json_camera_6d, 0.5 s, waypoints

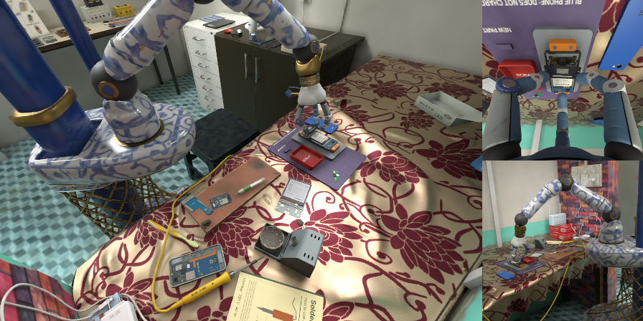R 256 -118 751, 28 82 50, 94 -33 1, 42, tips 0 -32 145, 25 18 146, -21 11 143. Base. Camera 541, -6 -70 -71
{"arm": {"position": [0.256, -0.118, 0.751], "rotation": [-0.177, -0.470, 0.865, 0.943, -0.332, 0.013], "gripper": 0.042, "thumb": [0.000, -0.032, 0.145], "index": [0.025, 0.018, 0.146], "middle": [-0.021, 0.011, 0.143]}, "base": [0.000, 0.000, 0.000]}

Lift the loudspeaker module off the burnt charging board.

{"arm": {"position": [0.268, -0.111, 0.741], "rotation": [-0.189, -0.461, 0.867, 0.941, -0.338, 0.025], "gripper": 0.027, "thumb": [0.000, -0.026, 0.144], "index": [0.019, 0.011, 0.143], "middle": [-0.021, 0.011, 0.143]}, "base": [0.000, 0.000, 0.000]}
